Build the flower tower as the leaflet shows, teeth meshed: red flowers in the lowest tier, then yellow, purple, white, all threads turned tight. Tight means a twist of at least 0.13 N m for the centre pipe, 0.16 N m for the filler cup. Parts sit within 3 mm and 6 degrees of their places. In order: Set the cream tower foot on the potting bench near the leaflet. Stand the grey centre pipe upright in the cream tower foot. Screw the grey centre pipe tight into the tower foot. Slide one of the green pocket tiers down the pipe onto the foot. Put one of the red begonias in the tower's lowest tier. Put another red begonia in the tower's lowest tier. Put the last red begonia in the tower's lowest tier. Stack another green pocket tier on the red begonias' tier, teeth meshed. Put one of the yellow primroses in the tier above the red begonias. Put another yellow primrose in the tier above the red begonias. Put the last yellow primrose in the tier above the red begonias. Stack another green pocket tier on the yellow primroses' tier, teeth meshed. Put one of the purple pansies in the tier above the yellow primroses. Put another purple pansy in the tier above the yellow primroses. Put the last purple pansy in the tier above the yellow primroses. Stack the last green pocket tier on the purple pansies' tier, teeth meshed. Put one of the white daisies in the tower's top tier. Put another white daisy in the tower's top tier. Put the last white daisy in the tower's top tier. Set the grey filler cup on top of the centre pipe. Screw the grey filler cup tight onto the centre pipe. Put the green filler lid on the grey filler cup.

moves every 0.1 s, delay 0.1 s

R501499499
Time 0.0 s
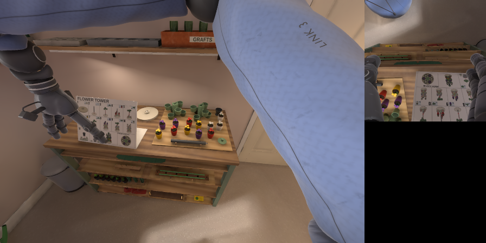C539 R407581331500600499402500519152t500408677i515590678m485590678e515485337 E511539

B500502501
B501507502
B502514504
B502521507
R497500499 B503528509
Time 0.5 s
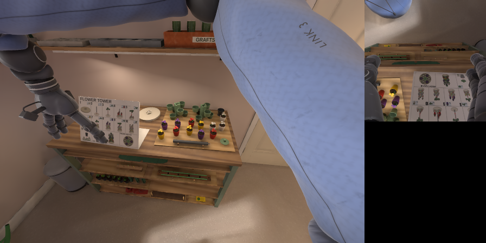C539 R407581331499600499402500519152t500408677i515590678m485590678e516485337 E511539

B504534511
B504541513
B504546515
B505551517
B506556518
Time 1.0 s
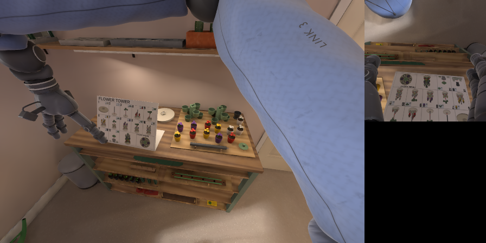C539 R407581331500600499402500519152t500408677i515590678m485590678e518485336 E511539

B506560519
B505562520
B506564521
B506566521
B506567521
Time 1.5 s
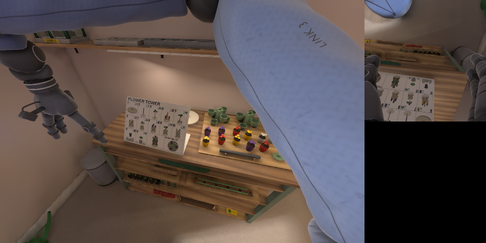C539 R407581330500600499402500519152t500408677i515590678m485590678e520485335 E511539

B506566522
B506564521
B506563520
B506560519
B506558519
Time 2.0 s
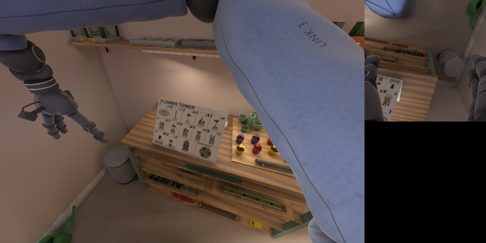C539 R407581330500600499402500519152t500408677i515590678m485590678e520485335 E511539

B505553518
B504548515
B504544514
B504538512
B504531510
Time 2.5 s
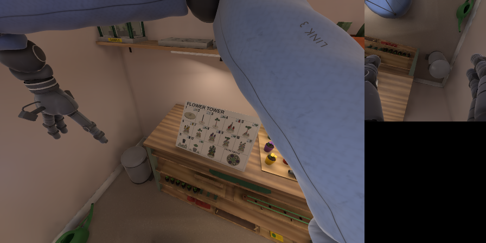C539 R407581330500600499402500519152t500408677i515590678m485590678e516485337 E511539

B503524508
B502517506
B501511503
hold
hold
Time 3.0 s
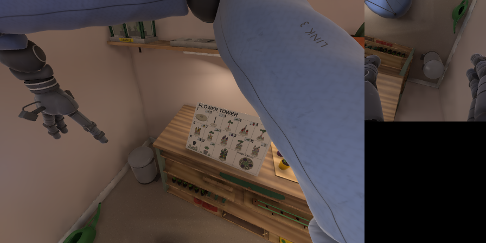C539 R408581330500600499402500519152t500408677i515590678m485590678e517485336 E511539

hold
hold
hold
hold
hold
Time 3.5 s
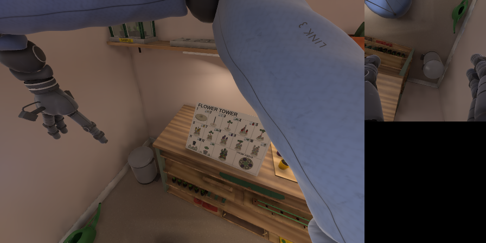C539 R407581331500600499402500519152t500408677i515590678m485590678e515485337 E511539

hold
E490500
E465500
E432500
E405500
E393499
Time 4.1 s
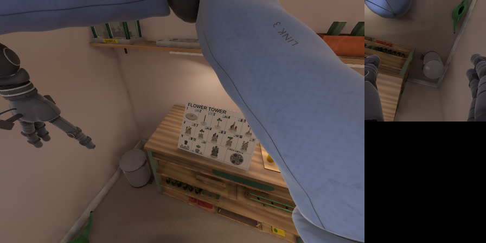C539 R390581312500600499400500501152t500408677i515590678m485590678e496485338 E501539

E399499
E424500
hold
hold
hold
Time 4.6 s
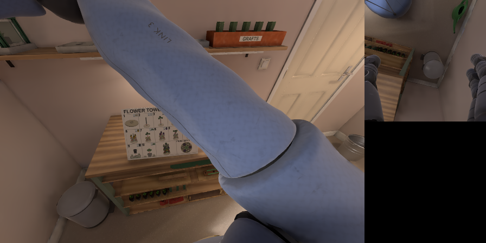C539 R366581259500600499408500460152t500408677i515590678m485590678e452485326 E476539

hold
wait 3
Rt500499499i500502499m500502499
Rt500492496i500508496m500508496
Rt500482489i500518490m500518490
Rt500476483i500523486m500523486
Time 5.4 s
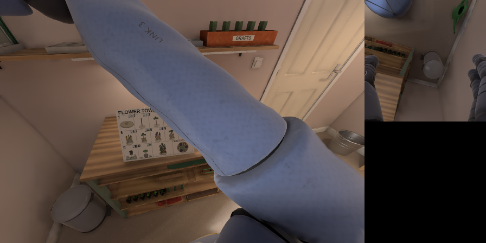C539 R365581257500600499409500458152t500400672i515598674m485598674e450485325 E475539

Rt500481484i500520486m500520486
hold
Ri500506495m500506495
hold
hold
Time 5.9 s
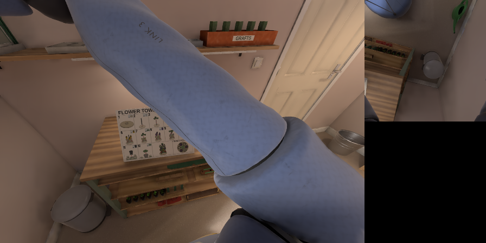C539 R365581257500600499409500458152t500381656i515618661m485618661e450485325 E475539

R507500504e508492503
R515501510e517481505
R527502518501499500500e529470509
R536505525501498500500e538465513
R542505530500498500500e540476523
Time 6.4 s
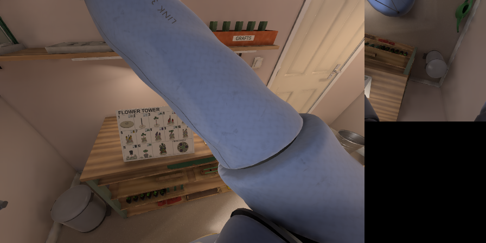C539 R376584264500600501410501456152t500381656i515619660m485619660e462472328 E475539

R543506531500498500500e536492533
R543507532501498500500e535500536
R543507532501498499500e535501534
R543506531501498499500e535501531
R544506530501498499500e536501529
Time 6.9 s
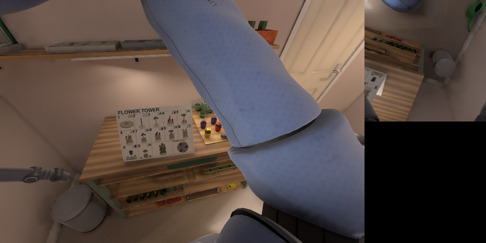C539 R397587280500600502412501453152t500381656i515619660m485619660e478470342 E475539

R543507530501498498500e536502527
R542507530501498498500e537502525
R542507531502498499500e539502524
R541507530502498499500e540503523
R542507530e542504522
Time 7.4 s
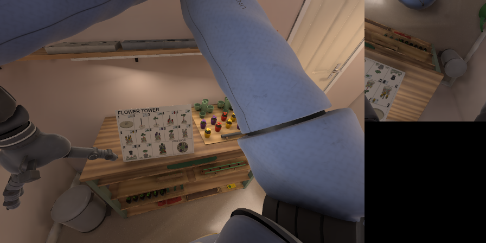C539 R421592298500600504414502449152t500381656i515619660m485619660e499471358 E475539

R542507530501498499500e544504520
R541506530502498499500
R541507530502498499500
R541507530502498498500
R542507530e548507513
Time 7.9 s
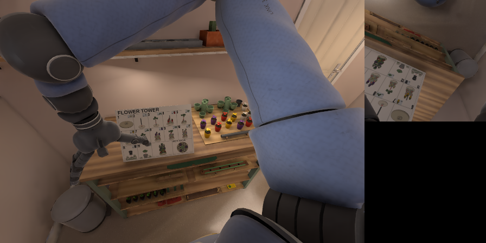C539 R444596316500600506416503446152t500381656i515619660m485619660e525473369 E475539

R542507530502498499500e552504509
R542506530e553492499
R541506530502498499500e552493497
R542506530502498499500e554505502
R542507530e555514504
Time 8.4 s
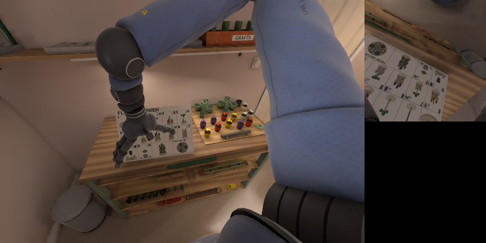C539 R468601333501600509418505443152t500381656i515619660m485619660e553473372 E475539

R542506532502499499500e556516503
R542507531502498499500e554515499
R541507529502498499500e551503489
R542506529502498499500e552504486
R541505529502498499500e553516491
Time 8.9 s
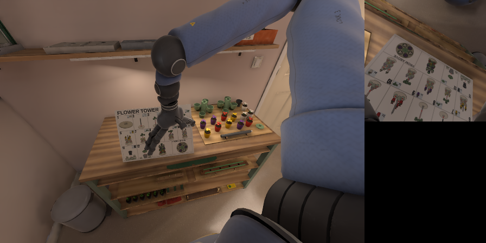C539 R491605351500599510420506440152t500381656i515619660m485619660e584479371 E475539

R542506531502498499500e554524492
R542507531502499499500e552526491
R542506531502499499500e551527488
R541506531503498499500e549527486
R539506531503496498500
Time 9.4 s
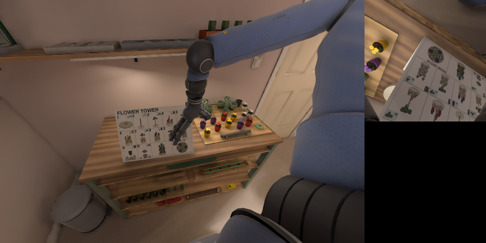C539 R515610369500599512422508437152t500381656i515619660m485619660e615491365 E475539

R538506533503495498500
R535507536503492498500
R532507540503490497500e531524488
R529507542504488497500e522521490
R525507543504485497500e519520492
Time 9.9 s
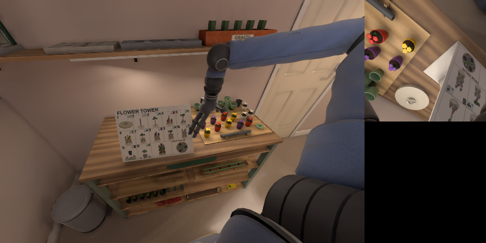C539 R534615390500599515433512426152t500381656i515619660m485619660e636506357 E475539

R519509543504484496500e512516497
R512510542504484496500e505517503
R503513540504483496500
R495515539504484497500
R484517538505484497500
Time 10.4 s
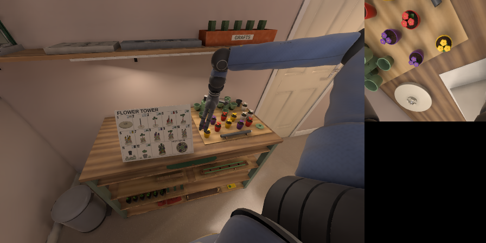C539 R541623415500598520463519409152t500381656i515619660m485619660e638515359 E475539

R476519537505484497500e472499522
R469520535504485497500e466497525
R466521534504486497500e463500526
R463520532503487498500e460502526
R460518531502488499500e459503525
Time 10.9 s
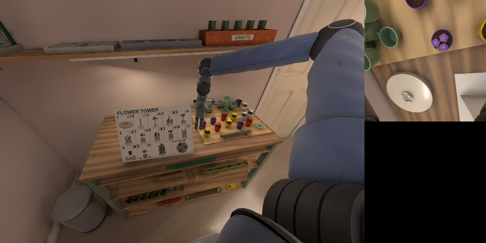C539 R528634433500597525489524404152t500381656i515619660m485619660e623513370 E475539

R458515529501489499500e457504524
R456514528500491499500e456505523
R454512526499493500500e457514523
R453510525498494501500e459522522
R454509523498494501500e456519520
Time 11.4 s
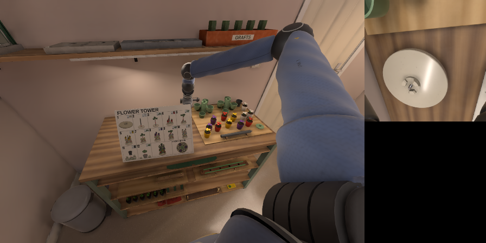C539 R506644449498598522506522403152t500381656i515619660m485619660e599516383 E475539

R457507520498495501500
R467504514499497501500
R480502507500498500500
R491500502
hold
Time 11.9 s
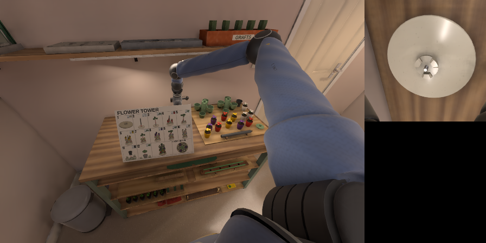C539 R489647457497598518513518403152t500381656i515619660m485619660e580521390 E475539

R499498499
hold
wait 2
R499498498
R499497498
R499497498
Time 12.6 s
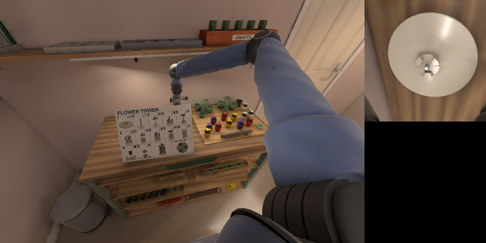C539 R489648457496598518513519403152t500381656i515619660m485619660e579521390 E475539

hold
hold
R498502499497500500500
R497507499494500499500t500504504i500495502m500495502
R495514499491500498500t500503502i500498501m500498501
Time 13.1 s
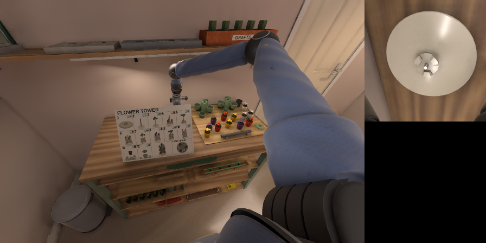C539 R488649457497599514513514402152t500382657i515617661m485617661e576522391 E475539

R494517499488500497500t500508505i500494504m500494504
R495516498491500498500t500502501i500498501m500498501
R497512499495500499500t500505504i500494504m500494504
R500508498t500509506i500491505m500492505
R499504499t500498500i500501499m500501499
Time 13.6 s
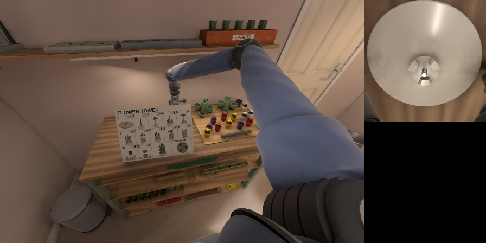C539 R486657457500600500513500401152t500388662i515611665m485611665e567528393 E475539

hold
hold
R500499498t500503503i500495504m500494505
Rt500513510i500488509m500488509
Rt500514510
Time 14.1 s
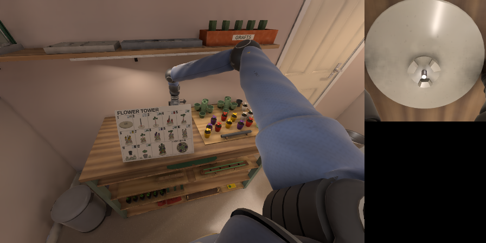C539 R486659457500600500513500401152t500388663i515609666m485609666e566529394 E475539

Rt500514509i500487509m500486509
Rt500502501m500491505
Rt500509504i500493503m500493503
Rt500517508i500488505m500488505
Rt500525511i500483506m500484506
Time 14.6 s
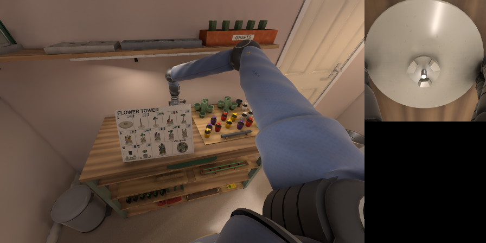C539 R486658457500600499513499401152t500395669i515602672m485601672e566529394 E475539

Rm500483506
Rt500525511i500483507m500482507
Rm500483507
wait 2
R500497499
R500494498
R499489498
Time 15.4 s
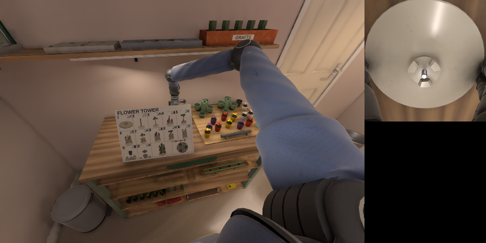C539 R486658457500600500514500401152t500396670i515601672m485601672e566528394 E475539

R497484497500501501500
R489480495502504502500e501492498
R481478492504508504500
R473474488505511505500
R470479486506513506500
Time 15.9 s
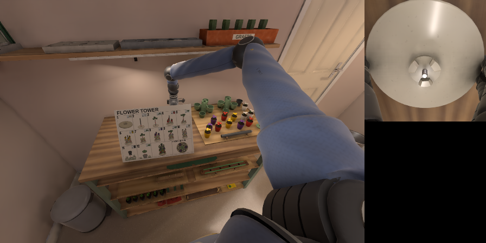C539 R480653454496600504504504400152t500397670i515601672m485601672e569525392 E475539

R467484486506514507500
R467488485506513507500
R466487486505511506500
R466487485504510505500e485504503
R466488485504508504500e481503503
